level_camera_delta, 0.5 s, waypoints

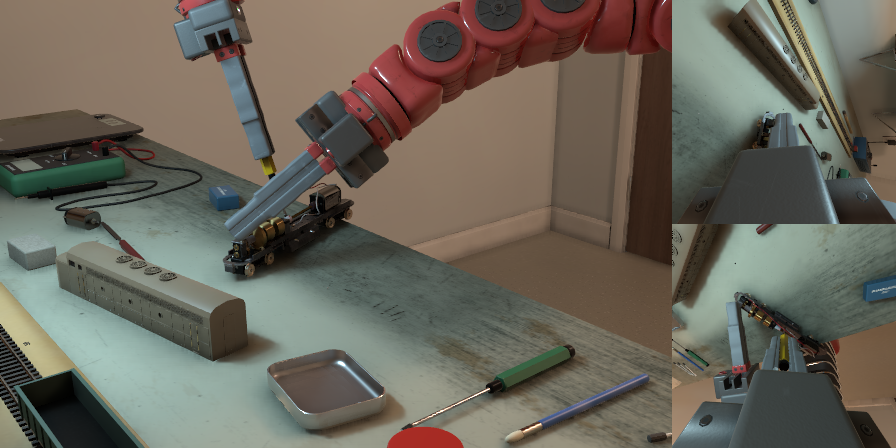R -78 190 803, 28 95 -15, 4 15 99, 10. L -91 240 711, -78 57 -27, -61 -78 11, 0. Camera 1140, -1 32 95, 100 3 0

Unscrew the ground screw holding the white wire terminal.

R502500498500499499491 L500502500501500500500
